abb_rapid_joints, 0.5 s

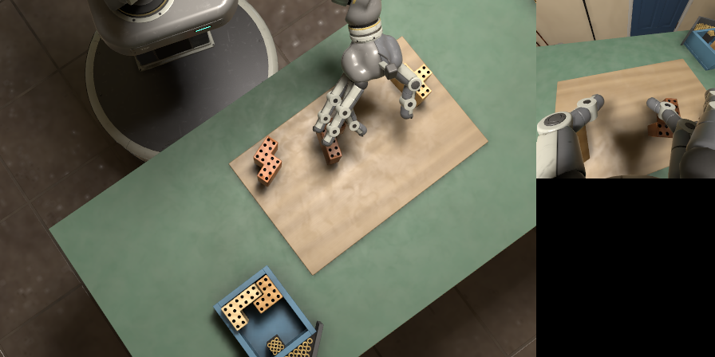R joints -23 27 45 127 105 -69 64, 465 370 127, 76 1 -65, 1 -100 0, 72, tips 0 -49 175, 30 124 157, 0 47 178, -30 124 157. Torso joints 660. Base. Camera 675 68 1355, -14 4 -99, 33 94 -1
MoveAbsJ [-22.7,26.7,44.6,127.2,104.5,-68.9,63.6], vmax, fine, tool0;
g_MoveTo 72.5;
Set_thumb [0.0,-48.8,175.4];
Set_index [30.3,124.4,156.9];
Set_middle [0.0,47.0,178.0];
Set_ring [-30.3,124.4,157.1];
Set_torso [659.9];
Set_base [0.0,0.0,0.0];

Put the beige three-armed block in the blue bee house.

MoveAbsJ [-27.1,30.3,49.5,126.4,94.5,-65.7,59.2], vmax, fine, tool0;
g_MoveTo 73.1;
Set_thumb [0.0,-49.3,175.4];
Set_index [30.3,123.9,157.7];
Set_middle [0.0,47.3,178.0];
Set_ring [-30.3,124.1,157.5];
Set_base [0.1,0.0,0.0];
